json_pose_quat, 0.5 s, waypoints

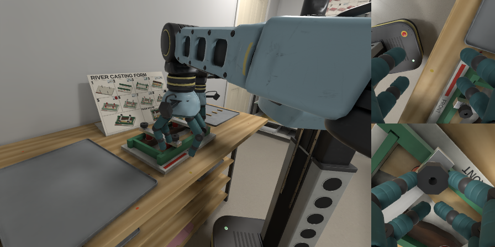R 362 -85 102, 0 0 -100, -21 98 0, 26, tips 18 -21 131, 19 21 131, -19 8 127, -19 -11 127. L 394 238 171, 0 0 -100, 98 -22 0, 56, tips 19 36 131, 19 -36 131, -19 -36 131, -19 36 131. Base. Camera 351 587 376, 8 -92 -39, -99 -10 4
{"right": {"position": [0.362, -0.085, 0.102], "rotation": [0.001, 0.107, -0.994, -0.002], "gripper": 0.026, "thumb": [0.018, -0.021, 0.131], "index": [0.019, 0.021, 0.131], "middle": [-0.019, 0.008, 0.127], "ring": [-0.019, -0.011, 0.127]}, "left": {"position": [0.394, 0.238, 0.171], "rotation": [0.000, -0.781, -0.624, 0.001], "gripper": 0.056, "thumb": [0.019, 0.036, 0.131], "index": [0.019, -0.036, 0.131], "middle": [-0.019, -0.036, 0.131], "ring": [-0.019, 0.036, 0.131]}, "base": [0.000, 0.000, 0.000]}

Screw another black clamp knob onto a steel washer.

{"right": {"position": [0.354, -0.104, 0.101], "rotation": [0.001, -0.477, -0.879, -0.002], "gripper": 0.011, "thumb": [0.019, -0.012, 0.128], "index": [0.018, 0.005, 0.125], "middle": [-0.019, 0.006, 0.126], "ring": [-0.019, -0.008, 0.126]}, "left": {"position": [0.393, 0.238, 0.171], "rotation": [0.000, -0.781, -0.625, 0.003], "index": [0.019, -0.037, 0.131]}}
